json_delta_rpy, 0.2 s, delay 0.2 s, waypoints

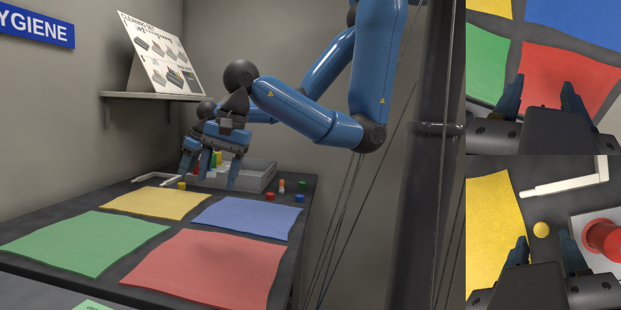R 627 17 70, 34 -1 -94, -2 -100 0, 47. L 381 372 144, 21 0 -98, -98 -4 -21, 56. Base. Camera 149 1000 312, 29 -94 -17, -95 -31 4

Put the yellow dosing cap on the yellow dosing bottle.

{"right": {"position": {"x": 0.0, "y": 1.4, "z": -4.7}, "rotation": {"roll": 0.0, "pitch": -0.3, "yaw": 1.4}, "grip": 0.47}, "left": {"position": {"x": -2.9, "y": 3.7, "z": -0.4}, "rotation": {"roll": 0.5, "pitch": -0.2, "yaw": -1.7}}, "base": {"forward": 0.1, "left": 0.0, "turn_left": 0.0}}
